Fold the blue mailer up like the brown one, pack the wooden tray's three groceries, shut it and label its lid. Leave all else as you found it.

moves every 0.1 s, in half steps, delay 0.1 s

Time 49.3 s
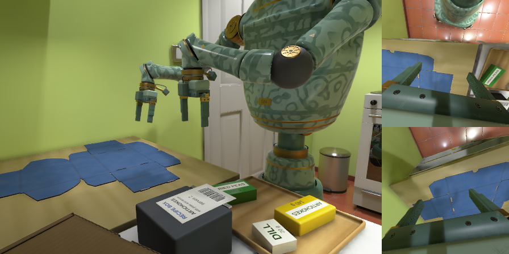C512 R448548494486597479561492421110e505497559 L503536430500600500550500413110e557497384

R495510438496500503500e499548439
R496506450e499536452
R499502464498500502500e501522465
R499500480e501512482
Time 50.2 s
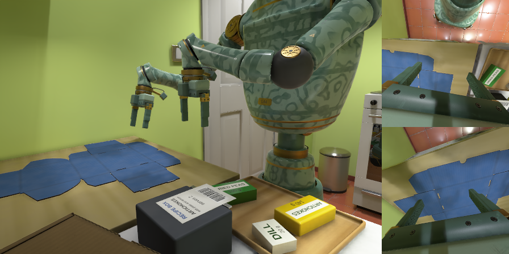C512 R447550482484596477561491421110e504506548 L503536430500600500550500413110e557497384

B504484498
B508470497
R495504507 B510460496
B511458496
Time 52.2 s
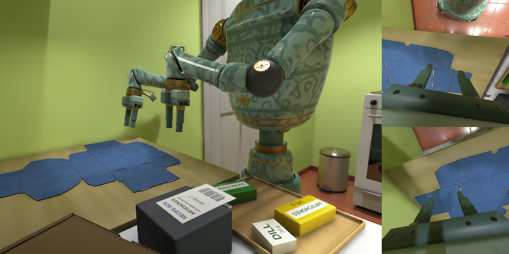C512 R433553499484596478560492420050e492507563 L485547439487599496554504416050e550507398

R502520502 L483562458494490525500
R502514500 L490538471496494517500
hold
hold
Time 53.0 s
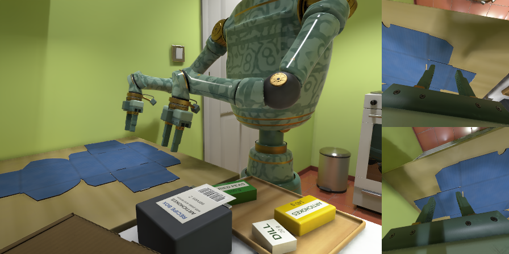C512 R433558499484596478559492420050e491506564 L482557432474596492557509419049e558515399

R500512500e469470525 L502516502e532570588
Re480474515 Le527548581
L504498499
hold
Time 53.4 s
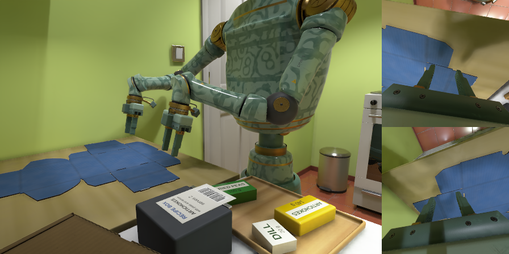C512 R433560499484596478559492420050e486501568 L482560432474596492558509419049e563525413

R502500500 L500500500
hold
Re504506497
Re511520492
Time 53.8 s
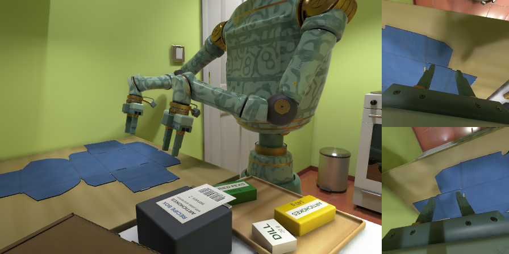C512 R433560499484596478559492420050e487502568 L482560432474596492558509419049e563525413

Re518532485
Re522534483
R500500502500500500500
hold
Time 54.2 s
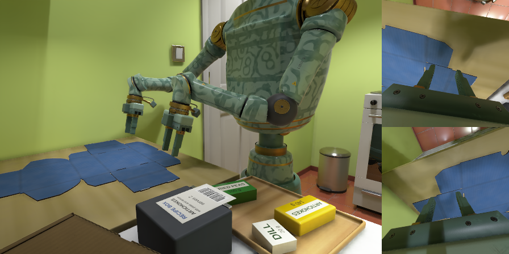C512 R433560499484596478559492420050e490507565 L482560432474596492558509419049e563524413

hold
R504520501 L501520504
R507542503 L502542510
R509554503500498498500 L502554512
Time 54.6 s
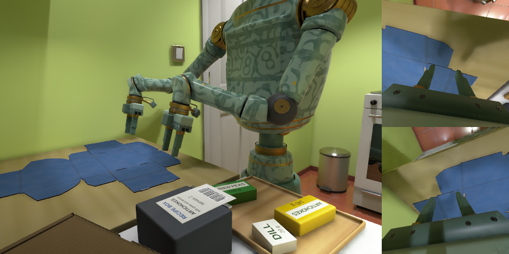C512 R433563500484596478559492420050e491509565 L482563432474596492558509419049e563525413

R509548503 L502548512
R507530503 L503530506
L503512504500500500500
hold
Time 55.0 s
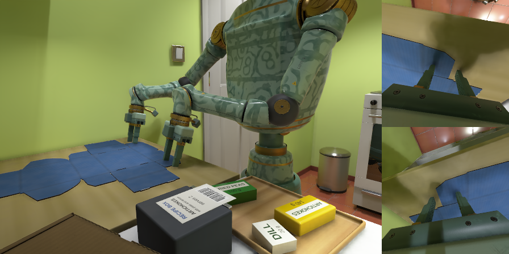C512 R435571500485596478560491421050e493511564 L482569434473596491558508419049e564525413

hold
R500508500
R500512500
R500514500e507510495
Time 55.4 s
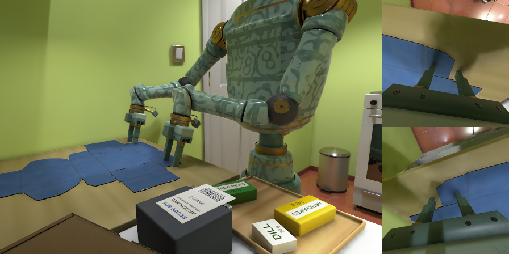C512 R435571500484596478560492421050e493511564 L482570434474596490558507419049e563525413

hold
hold
hold
R505508493 L497506509
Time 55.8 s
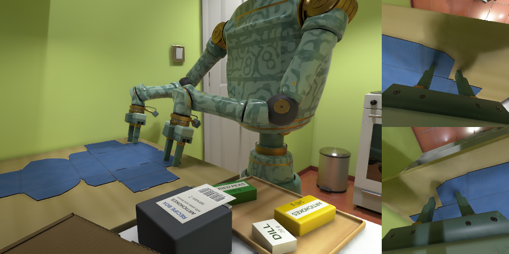C512 R435571500484596478560492420050e494512563 L482570434474596490558507419049e563525413

R510502486 L492502515
R513502482 L489500522
R513502480 L487500522
R510502484 L490500514
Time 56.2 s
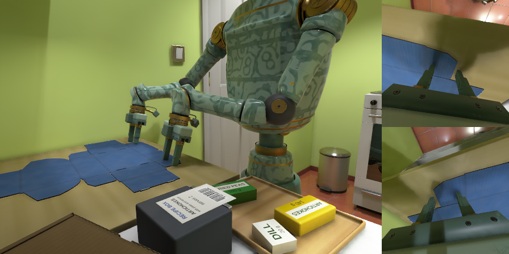C512 R436571498484596479560493420051e494512563 L481570436475596490558507419050e562524416

R506502489496500499500
hold
hold
R530502483495498497500 L523500503504498501500
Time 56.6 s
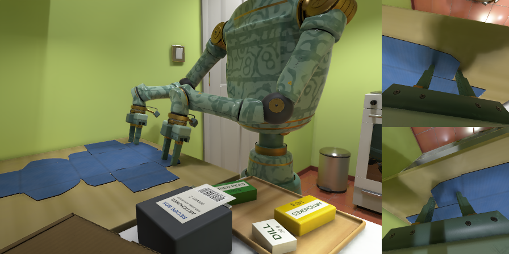C512 R436571498483596479560493420052e494512563 L480570437475596490558507419051e561524416

R555502477 L550500498
R573502473495496497500 L568500494502498502500
R575502472 L570500493502498502500
R573502473 L568500494e562520482
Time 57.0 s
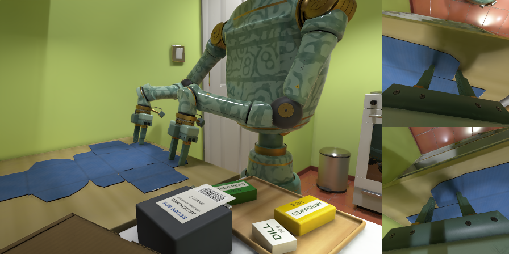C512 R446571495483596479561493421052e498514566 L491570435475596490559507420051e573529414

R567500474497496494500 L560500495504498501500e556514483
R547494479 L540494498e535508493
R526488484495498495500 L515488504e512504502
R514478488493500495500 L498478510504498501500e497500507
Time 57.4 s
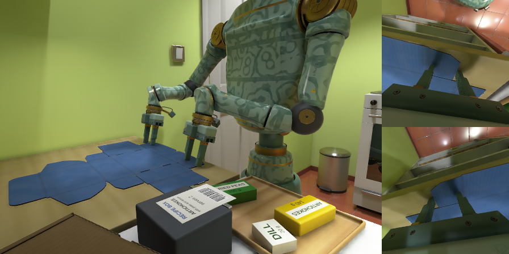C512 R456570492484596479562493422052e500515567 L501569433475596490560507420051e581531412

R512470486493500493500 L492468515507500503500
R515464481489498492500 L489460520511502506500
R521462477484496488500 L486460524516502510500
R524462472481496485500 L480460529518502513500
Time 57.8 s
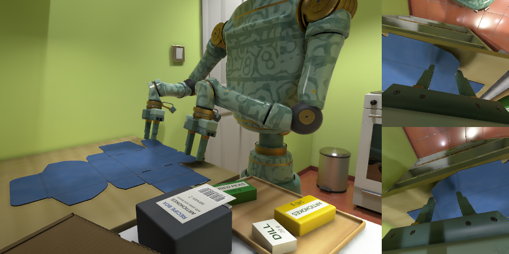C512 R457564491486596475563489423053e498512568 L501563434473596492560510420052e580531413

R527466467479496483500 L477462534523502517500
R531472463475496482500 L474468538525504518500
R532478459475496480500 L470476543525504518500
R534486456474496478500 L468484545525504520500
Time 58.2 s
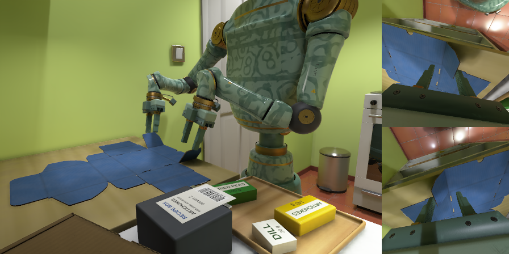C512 R460555487495593464562474426052e497510570 L497554438464593504557525421051e579531414

R534494456475496480500 L468492545527504520500
R534504456477496481500e519524489 L470504543523504517500
R532514459481496485500e520528483 L472512541518504511500
R529526463e519528479 L475524536511502504500
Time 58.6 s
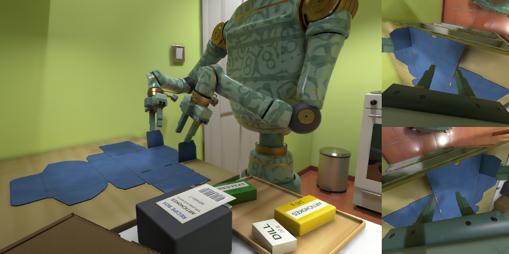C512 R467551478507586450560457433049e498513568 L491550447453586518550543425048e578531414

R523536468e519528477 L477536532
R520528473 L480528525
R519530481 L487530520
R512534486 L492534513
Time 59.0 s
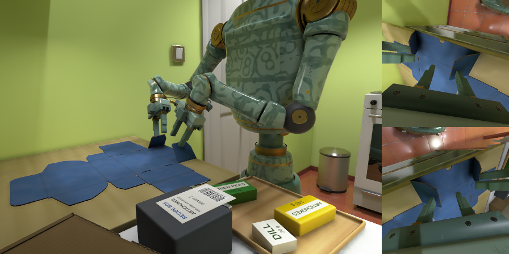C512 R471557472509585448559453434050e502518563 L486556453453586521550545426049e576531416

R507536491 L493536507
R503534495 L497534505
R504528497 L499528504
R502518500 L500518502
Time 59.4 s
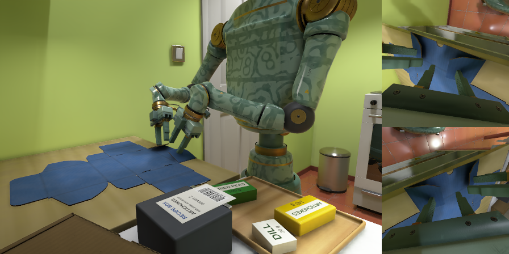C512 R473565471509585448559453435050e504520561 L485563455452585521549546426049e577531417

R500500500 L500500498
R490466500504500501500 L496466488497500496500e485494496
R473432498507502505500 L492430473493498495500e469488497
R447424496509502509500 L485422452491498493500
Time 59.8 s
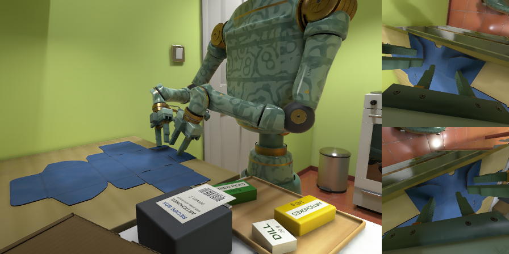C512 R471561470508586449560455434050e501518561 L484560453453586520550544426049e574530416

R426440495511502508500 L478440433489498492500
R412472493512504510500e453482459 L471470415484498490500
R403496491512504514500e466492453 L468496408482496491500
R403510491511504517500 L467510406483496493500
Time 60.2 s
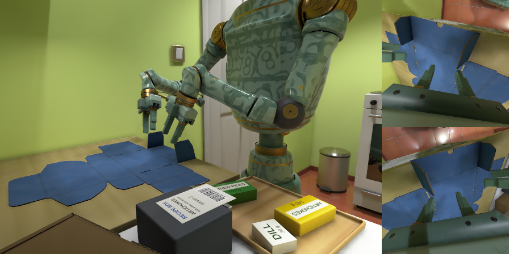C512 R455552469501590456561465429050e490514553 L479550438459590510554533423049e566526411

R402514493511504517500 L467514406483496495500
R402518493511504517500 L467516406481496497500
R401520491511504517500 L467518406481496495500
R405524486509504517500 L466522410483496495500
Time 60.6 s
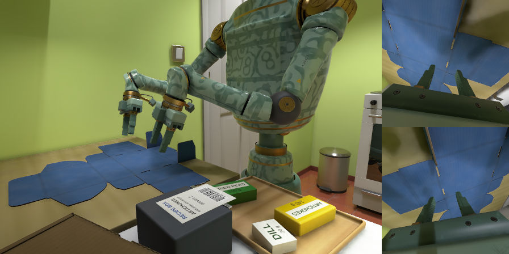C512 R435555467490593464563478425050e484511542 L472554419462593497557521421049e560521404

R408532484508502515500 L463530415487496494500
R416546480510502511500 L460542423489498494500
R428554477509502509500 L460552435489498496500
R452556479507502507500 L472554460
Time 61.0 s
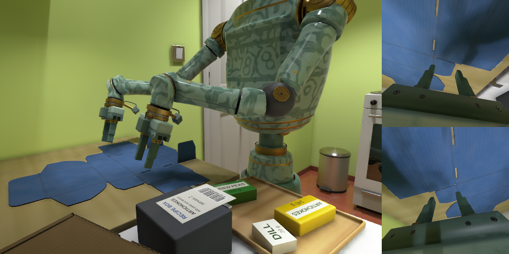C512 R416563463482594470563488423050e479506526 L464561401467594488560510420049e553514401

R482550487 L484548486
R502530488 L489530508498500500500
R512510484 L489508518
R513504482 L487502520
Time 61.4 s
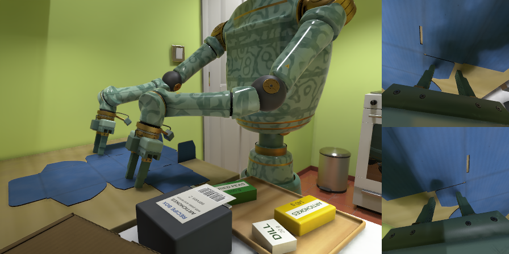C512 R412570460479594472563491422050e479505519 L460569398468594485560508421050e549512403

R512502486 L488500516
R510496488 L494494511
R509488491 L494486511
R508476489493498497500 L494474513507502503500
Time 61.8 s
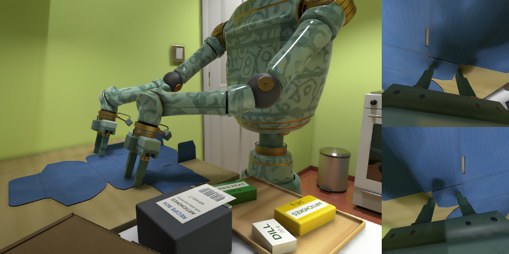C512 R413570459478594474562493422052e480505520 L459569399469594484561506421051e548511404

R512470486493498495500 L491466518507502505500
R513464482489498494500 L487460520509502509500e504498489
R516462475486498490500 L484460525514502512500
R522462470482496487500 L481460531519504515500
